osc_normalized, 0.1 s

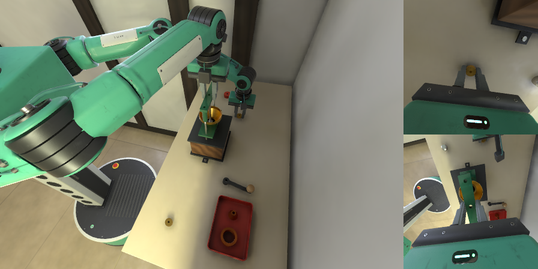R 656 78 1078, 0 0 -100, 97 -23 0, 23. L 787 234 816, -1 0 -100, -97 24 1, 23. Base. Camera 688 -379 1474, -9 60 -80, 100 7 -6

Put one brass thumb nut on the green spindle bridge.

[0.000, -0.001, -0.011, 0.000, 0.000, 0.000, 1.00, 0.000, 0.000, 0.000, 0.000, 0.000, 0.000, 1.00, 0.000, 0.000, 0.000]
